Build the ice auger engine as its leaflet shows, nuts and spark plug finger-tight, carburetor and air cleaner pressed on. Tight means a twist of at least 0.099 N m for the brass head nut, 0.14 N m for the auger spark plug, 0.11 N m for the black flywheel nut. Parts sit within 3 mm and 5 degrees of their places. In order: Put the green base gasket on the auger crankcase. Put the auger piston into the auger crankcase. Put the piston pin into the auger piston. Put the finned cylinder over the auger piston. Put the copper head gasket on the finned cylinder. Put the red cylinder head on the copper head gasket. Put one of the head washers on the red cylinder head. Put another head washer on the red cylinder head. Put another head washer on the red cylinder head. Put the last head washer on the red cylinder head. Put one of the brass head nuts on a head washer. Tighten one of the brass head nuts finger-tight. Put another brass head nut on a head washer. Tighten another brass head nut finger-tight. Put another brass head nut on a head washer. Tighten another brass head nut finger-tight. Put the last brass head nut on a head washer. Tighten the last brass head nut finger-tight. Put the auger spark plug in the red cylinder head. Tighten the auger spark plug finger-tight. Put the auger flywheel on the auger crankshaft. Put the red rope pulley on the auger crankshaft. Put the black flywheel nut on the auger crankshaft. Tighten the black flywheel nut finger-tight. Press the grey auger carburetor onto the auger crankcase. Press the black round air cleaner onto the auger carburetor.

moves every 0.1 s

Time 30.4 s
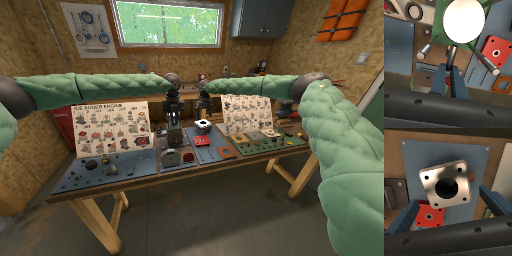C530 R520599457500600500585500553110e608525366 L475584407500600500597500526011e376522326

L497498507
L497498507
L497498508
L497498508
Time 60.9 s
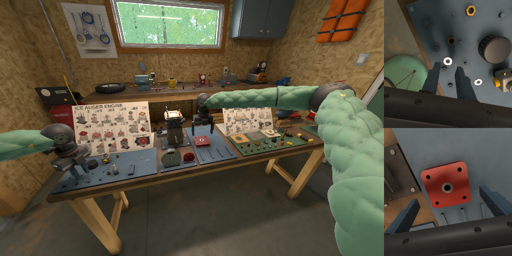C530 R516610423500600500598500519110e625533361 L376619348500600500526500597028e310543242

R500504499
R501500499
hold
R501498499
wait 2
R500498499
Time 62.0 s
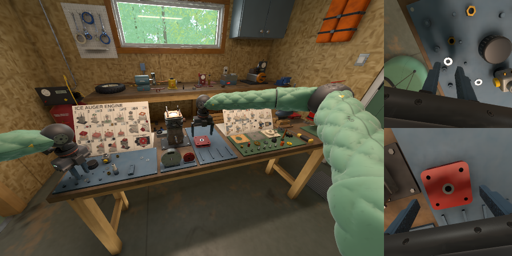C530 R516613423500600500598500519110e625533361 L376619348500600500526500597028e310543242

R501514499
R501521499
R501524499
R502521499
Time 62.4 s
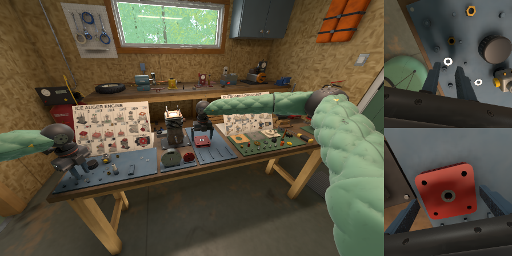C530 R516622422500600500598500519110e624537362 L376619348500600500526500597028e310543242

R502514500
R501508499e492504505
R500504499
hold
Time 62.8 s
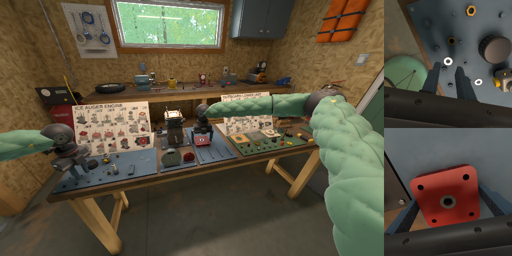C530 R516626423500600500598500519110e623539363 L376619348500600500526500597028e310543242

R501499499
R501499499499500500474
hold
hold
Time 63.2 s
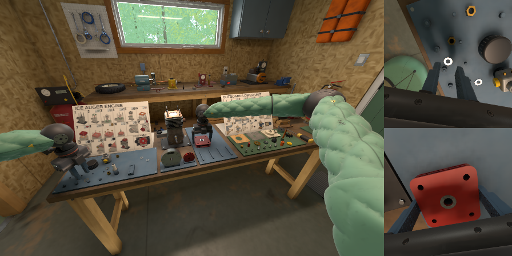C530 R516626423500600499598500519094e623539363 L376619348500600500526500597028e310543242

hold
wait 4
R501488500
R501476500
R500460499
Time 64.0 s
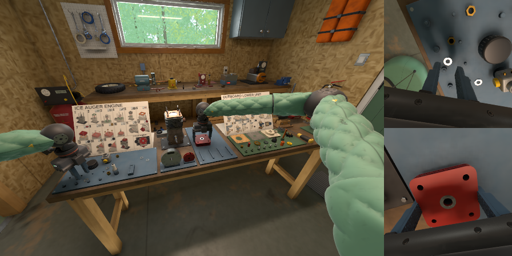C530 R516621423500600499598500519094e624537362 L376619348500600500526500597028e310543241

R500450498e498482498
R498442499e496478498
R496442500e494480499
R494443500500499500500e490481501
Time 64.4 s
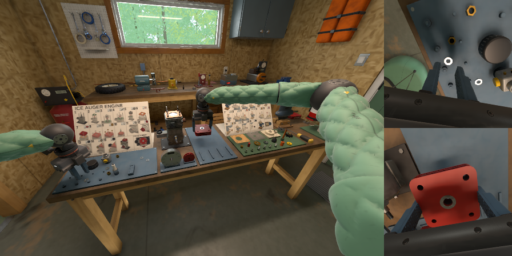C530 R515600423500600500598500519094e624529360 L376619348500600500526500597028e310543242

R491443501e487480502
R488445501e483480504
R484446500e479480505
R478448500500499500500e474480507
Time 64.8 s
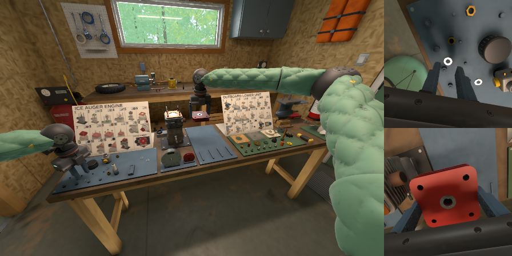C530 R509577423500600499598500519094e620519360 L376619348500600500526500597028e310543242

R473451501501498500500e469481509
R465459502501498500500e462483512
R457465502500498500500e453485515
R452479503500498500500e449491517
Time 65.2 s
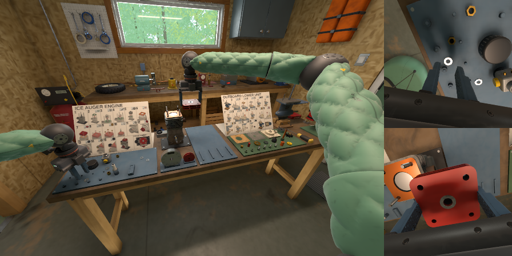C530 R495560424500600500597500522094e606510363 L376619348500600500526500597028e310543242

R450491503500498500500e449496516
R457502502500498501500e455502515
R465506502e462506513
R477507501501499500500e471507510
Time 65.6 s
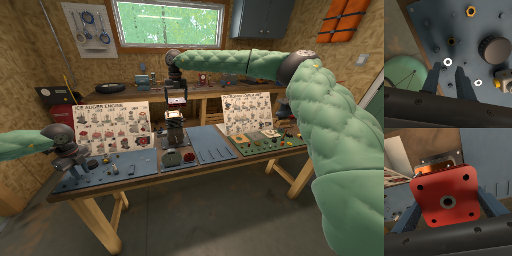C530 R476560425500600499597500525094e590509368 L376619348500600500526500597028e310543242

R486505500501499500500e479507507
R494501500e486506505
Re491505504
hold
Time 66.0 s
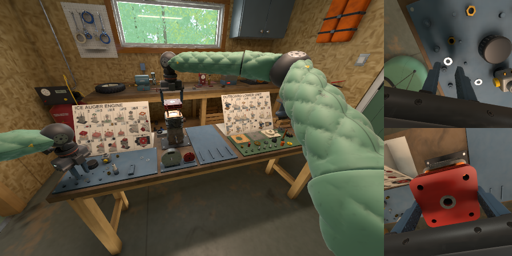C530 R471562426500600500597500526094e586510369 L376619348500600500526500597028e310543241

hold
hold
hold
R502498499
hold
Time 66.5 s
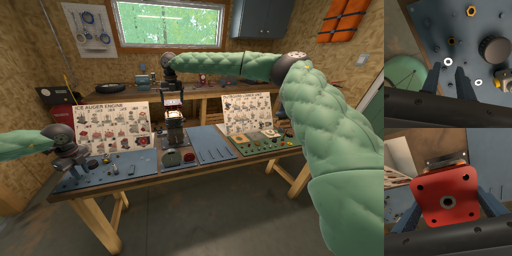C530 R472563426500600500597500526094e586510369 L376619348500600500526500597028e310543242

hold
R502497499
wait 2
R501501499
R501506498
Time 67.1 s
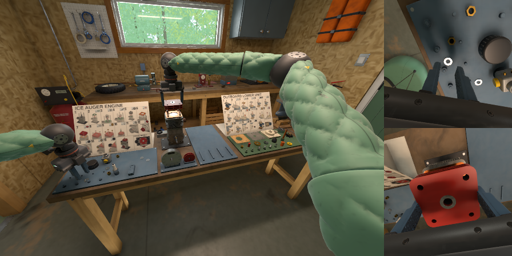C530 R472563426500600500597500526094e586510369 L376619348500600500526500597028e310543242

R502508499
R502507499
R501509499
R501513499
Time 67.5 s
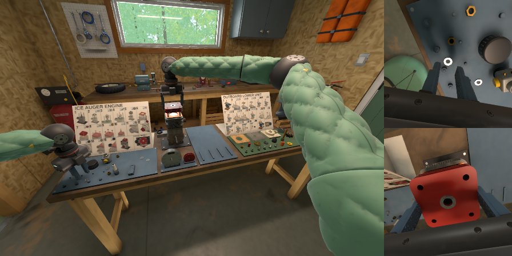C530 R472568425500600500597500526094e587513370 L376619348500600500526500597028e310543242

R501513499
R501510499e493508504
R501507499e493506503
R501503498e492507504
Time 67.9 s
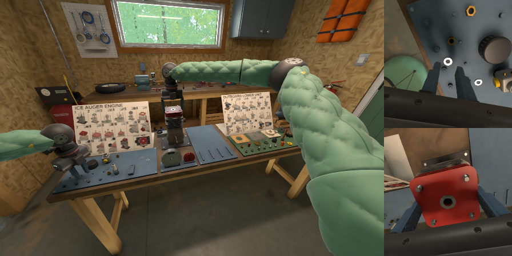C530 R472573425500600500597500526094e587515371 L376619348500600500526500597028e310543241

Re492506504
R502498499
hold
hold
R501498499500500500500 L501507500
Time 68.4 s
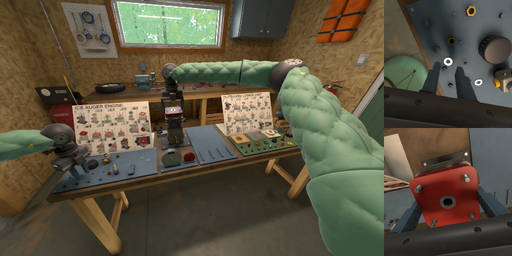C530 R472574425500600500597500526094e587515371 L376619348500600500526500597028e310543242

L501515500
L501517499
L501514499
L501510499
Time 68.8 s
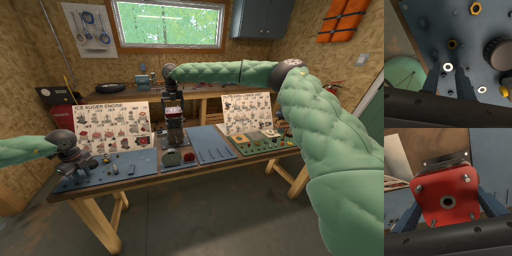C530 R472574425500600499597500526094e587515371 L376626348500600500526500597028e310546243

L501505499
hold
R502499499500500500512 L501500500500500500484
hold
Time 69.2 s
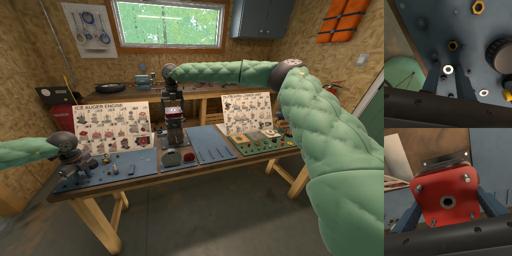C530 R472574426500600499597500526095e587515371 L376627348500600500526500597028e310546243

hold
L501500500
hold
L501500499500500500493
R501499499
L501500499500500500504
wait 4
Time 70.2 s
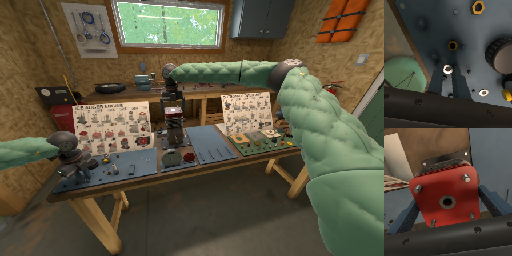C530 R472575426500600499597500526106e587515371 L376627348500600500526500597017e310546243

R501489499 L501491500e502494506
R502479499 L503482501e502492506
R506472497501500501500 L507473503
R512472494503500501500e506489495 L512468507
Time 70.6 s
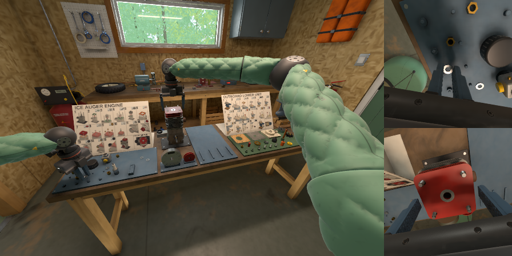C530 R472569425500600499597500526106e588512370 L377623349500600500526500597017e311543243

R525478488506500501500 L520463513
R536487483508500502500 L527461518
R544499480510500503500 L532462522
R546507479511500503500 L533464524e516481539
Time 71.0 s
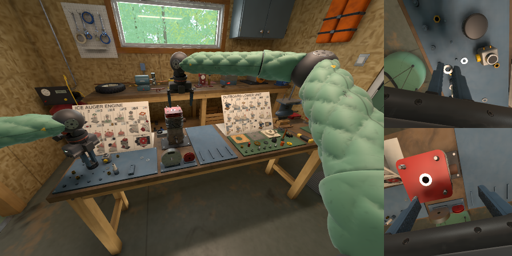C530 R486562419497599512597500526106e605509364 L387606357500600500526500597017e314537254

R545512479510500503500 L534466524e519481541
R544515478510500503500 L534466525e521480541
R544519478510500503500 L535468525
R543521479510500503500e545518477 L535469525
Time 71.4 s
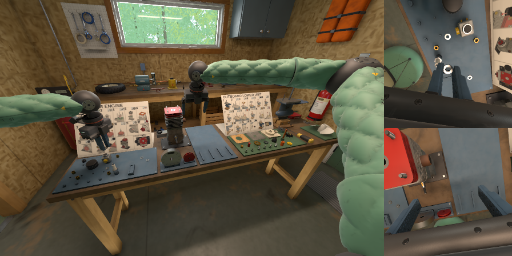C530 R504569410492596527597500526106e628515353 L401592368500600500526500597017e322527269

R542523480510500502500 L537471526
R541524480509500502500 L537472526
R540525480509500502500 L537473526
R540527479509500502500 L538473528e533483540
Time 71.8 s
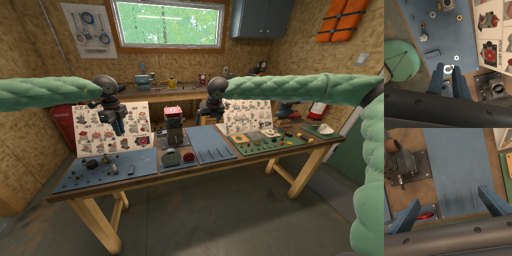C530 R522580402489591541597500526106e648524341 L417580379500600500526500597017e332521285

R537528480509500502500 L538475527
R535529481508500502500 L538476528
R530527484507500502500 L538479528
R523522488506500502500 L538480529
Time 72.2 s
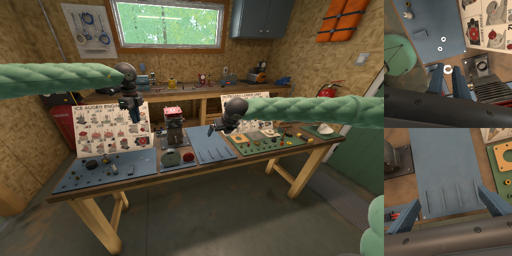C530 R537593395486585552597500526106e664537327 L433570392500600500526501597017e346514300

R516515491504500501500 L538483528e541492536
R510510493503500500500 L540485529e543493535
R505504496 L540488529e544497534
R501500498e499498501 L539491528e545500534
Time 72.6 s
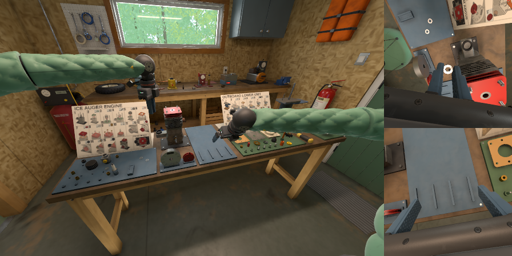C530 R542598392485582555597500526106e669542321 L450564405500600499526501597017e362510313

L534495524
L527499519
L520500514
L513499509
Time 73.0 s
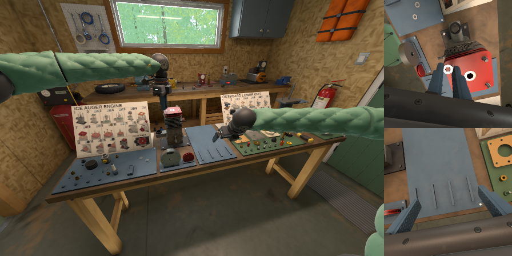C530 R542598392485582555597500526106e668541321 L463564414500600499526501597017e375510322

L506499503
hold
hold
hold
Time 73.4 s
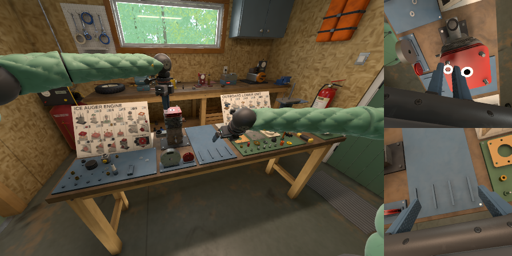C530 R542598392485582555597500526106e668541321 L464564415500600500526500597017e376511323

L499498499
hold
R498499498 L497498498
R497498498
hold
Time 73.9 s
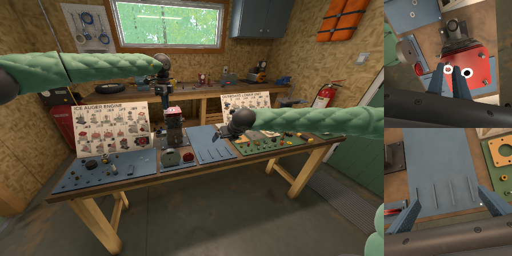C530 R541598392485582555597500526106e668541321 L464564415500600500526500597017e376511323

R499498499
L500499499
hold
L500503499
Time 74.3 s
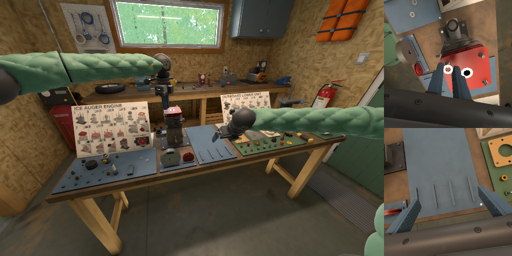C530 R541598392485582555597500526106e668541321 L464564415500600500526500597017e376511323

L499507498
L499509498
L499508499
L500508499
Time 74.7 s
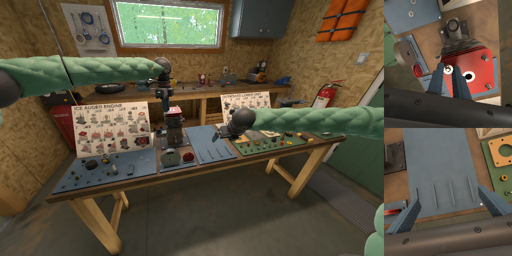C530 R541598392485582555597500526106e668541322 L464568415500600500526500597017e376513323

L500508499
L499505499
hold
hold
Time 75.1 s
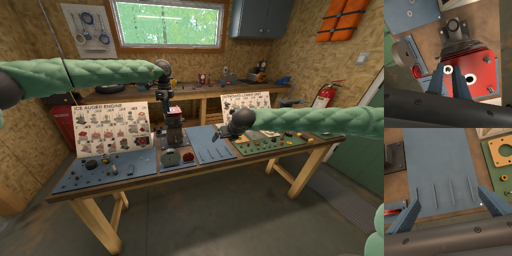C530 R541598392485582555597500526106e668541322 L464570415500600500526500597017e375514324

L499500499500500500510
L499500499500500500508
hold
hold
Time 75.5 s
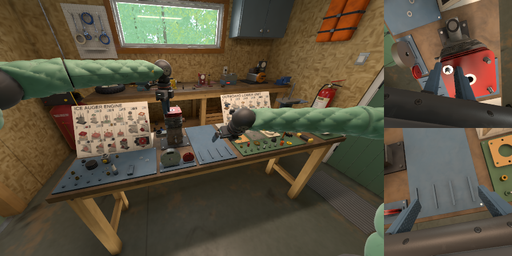C530 R541598392485582555597500526106e668541322 L464570416500600500526500597025e375514324

L499495498
L498486497
L493479493e501492498
L484481486
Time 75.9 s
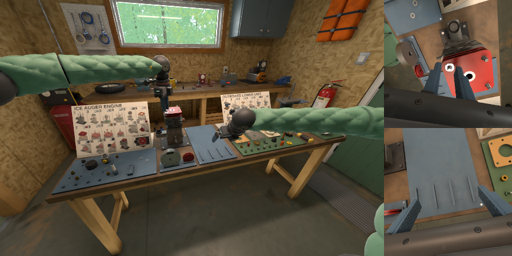C530 R541599392485582555597500526106e668541321 L462565414500600500526500597025e375511322

L473491478500500500503
L464507471
L462522469
L464532472e468517482
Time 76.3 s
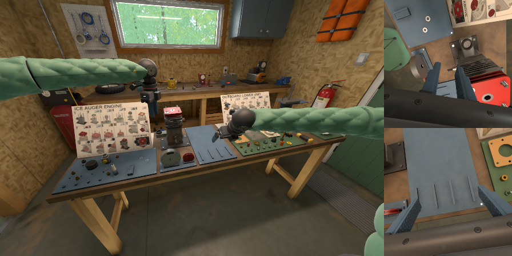C530 R541598392485582555597500526106e668541322 L450568404500600500526500597028e360513313

L469538475
L473541476
L475545478
L477546481e481523490
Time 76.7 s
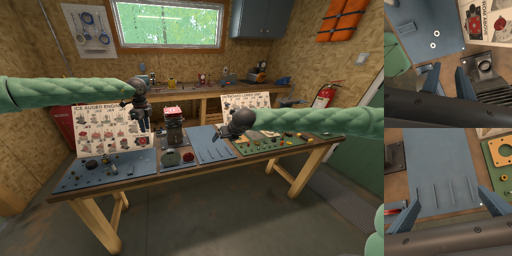C530 R541598392485582555597500526106e668541321 L437589393500600500526500597028e348521305

L478550482
L481549484
L485547487
L488540490
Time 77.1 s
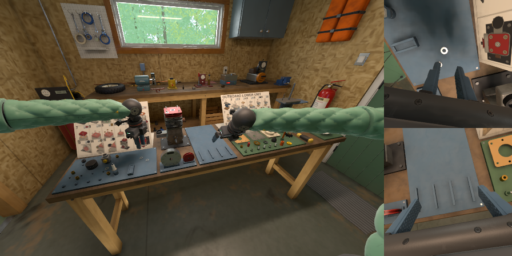C530 R541598392485582555597500526106e669541321 L430610388500600500526500597028e341531301

L491532492e497516501
L493523493
L496513496
hold
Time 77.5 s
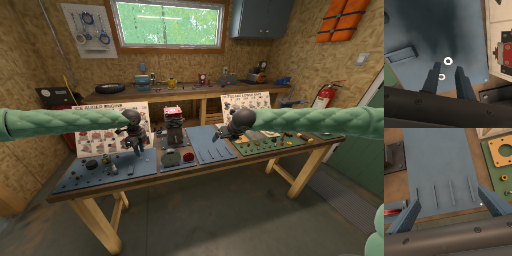C530 R541598392485582555597500526106e669541321 L427619386500600500526500597028e339535300

L499500499
hold
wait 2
L499506499
L499515499
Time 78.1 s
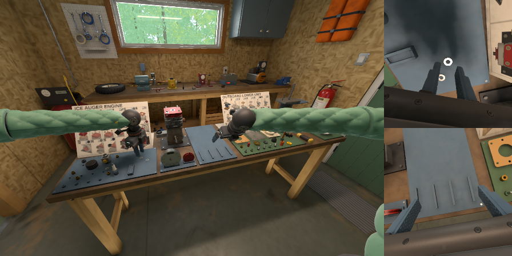C530 R541598392485582555597500526106e668541321 L427619386500600500526500597028e339536300

L499518499
L499515499
L499509499501500500500
L499505499
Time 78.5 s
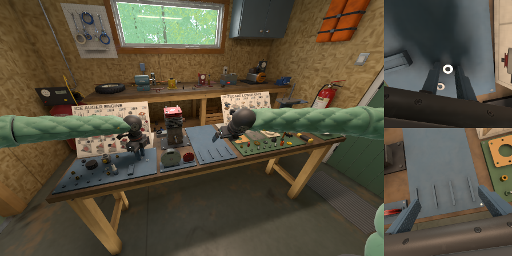C530 R541598392485582555597500526106e668541321 L427627386500600500526500597028e339540300

L500501498
hold
L500500499500500500485
hold
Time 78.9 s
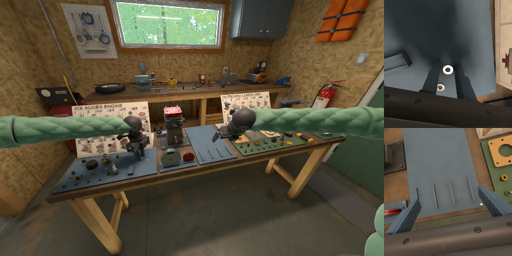C530 R541598392485582555597500526106e668541322 L427627386499600500526500597027e339540301

hold
hold
L499500498500500500493
L499500498500500500493
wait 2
L500491499
L501480499
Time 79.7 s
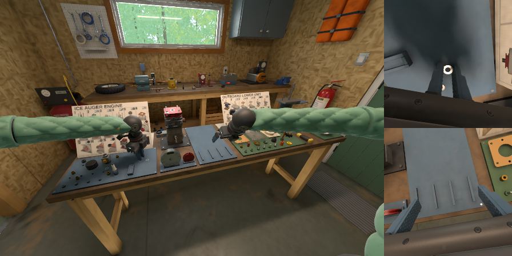C530 R541598392485582555597500526106e668541322 L427627386499600500526500597017e339540300

L503465501e504486502
L506456503e507479503
L510451506
L514451508
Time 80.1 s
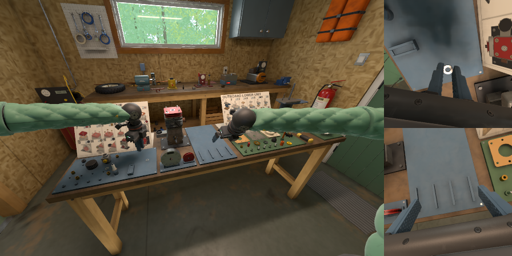C530 R541598392485582555597500526106e669541321 L430609387499600500526500597017e340531301

L518451511
L521452512e521480516
L522454513e523480517
L524456514e526482519
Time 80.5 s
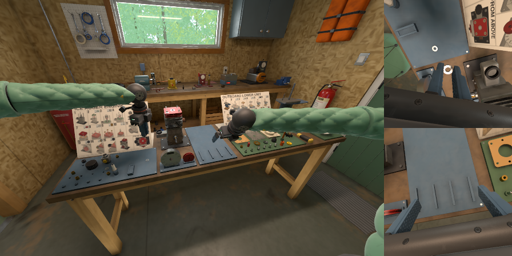C530 R541599392485582555597500526106e668541321 L438590393499600500526500597017e348522305

L526457516e529483520
L529458517
L531461518
L533464520
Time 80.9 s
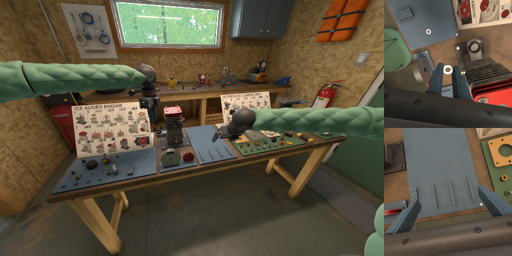C530 R541598392485582555597500526106e668541321 L450572401499600500526500597017e359513312

L535468522
L537472522
L539480523e546495526
L540488524e547499526
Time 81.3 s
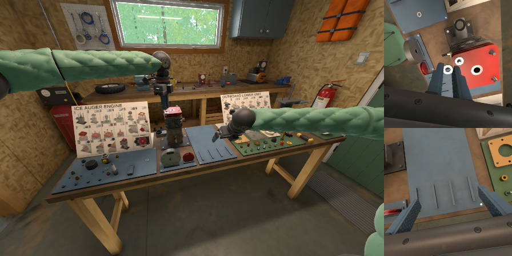C530 R541598392485582555597500526106e668541321 L464561409499600500526500597017e376508322

L534499521e541506524
L528507517e534509520
L518509511
L511506506
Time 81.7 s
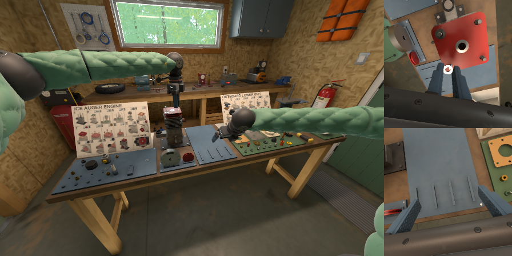C530 R541599392485582555597500526106e667541321 L479563419499600500526500597017e389510329

L504503502
L501500499
hold
hold
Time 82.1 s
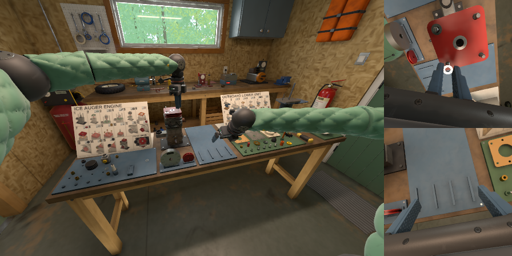C530 R541598392485582555597500526106e668541322 L480564420499600500526500597017e390510330

hold
hold
L499499498
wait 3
L499503499
L499507499500500499500
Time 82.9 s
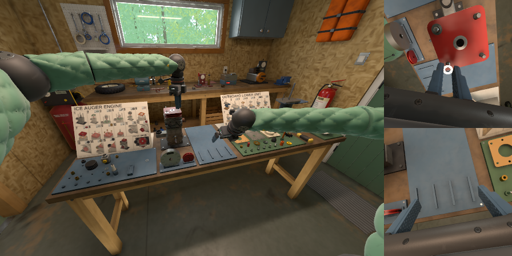C530 R541599392485582555597500526106e668541322 L480565420499600500526500597017e390511330

L499509499
L499508499
L499507499
L499506498
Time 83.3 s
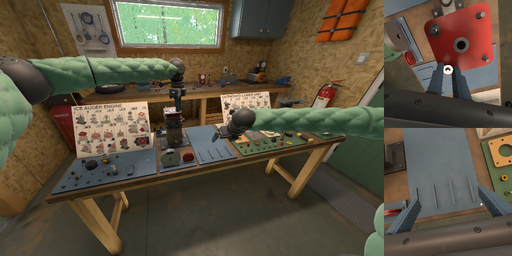C530 R541599392485582555597500526106e668541321 L480569420500600500526500597017e389513330

L499504498
hold
hold
L499500499500500500510
L499500499500500500508
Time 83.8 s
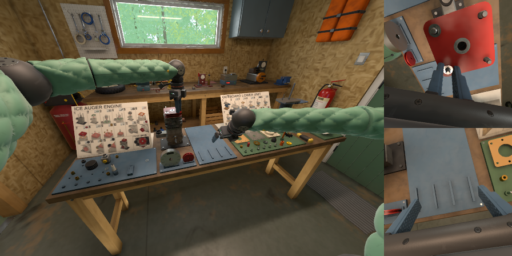C530 R541599392485582555597500526106e668541322 L480570420500600500526500597017e389514331

hold
hold
L499495498
L498487498
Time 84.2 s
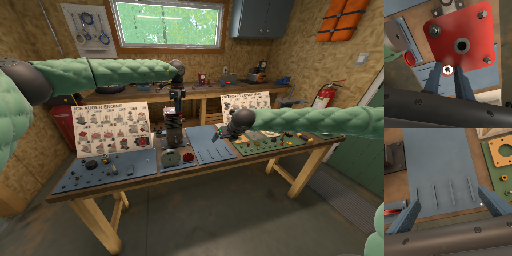C530 R541599392485582555597500526106e668541322 L480570420500600500526500597025e389513330

L495478495
L489474489
L479479481500500500503
L470490472e472496484
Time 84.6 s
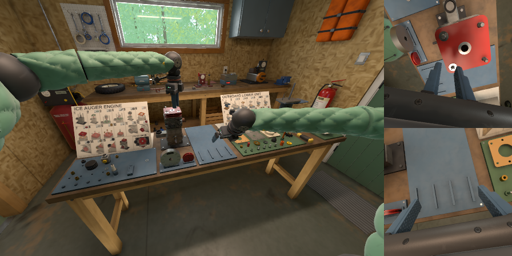C530 R541599392485582555597500526106e667541321 L475561415500600500526500597025e384509326

L463502468e465500481
L461511466
L463520467
L466525469
